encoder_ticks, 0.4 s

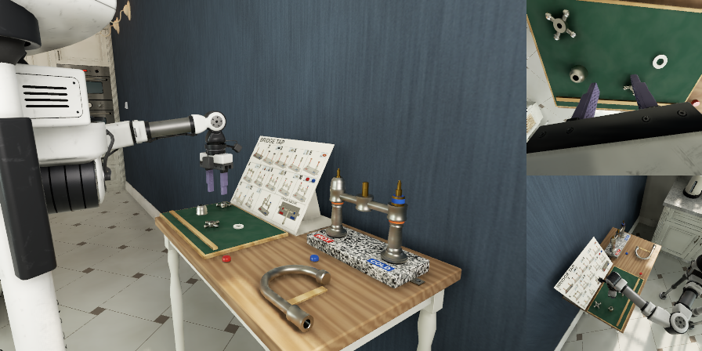R joints -63 95 83 98 83 96 149, 744 119 115, -1 0 -100, -10 -100 0, 53. Torso joints 537. Base. Camera -14 -577 372, 81 55 -20, 56 -83 -1
1336,3133,2992,3163,2997,3145,3748,53,537,0,0,2048

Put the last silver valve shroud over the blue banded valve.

1291,3105,3028,3079,3036,3121,3826,53,537,0,0,2048
